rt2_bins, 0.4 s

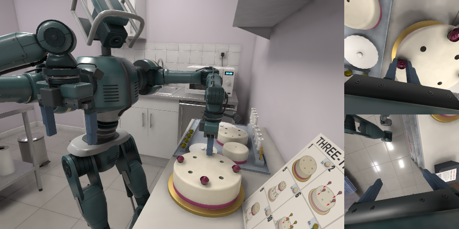R 301 -308 252, 0 0 -100, 96 29 0, 110. L 473 109 98, 1 0 -100, 36 -93 0, 24. Base. Camera 724 -501 438, -55 78 -30, 81 59 4

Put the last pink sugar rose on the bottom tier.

0 128 128 128 128 128 128 0 128 128 128 128 128 128 161 128 128 128
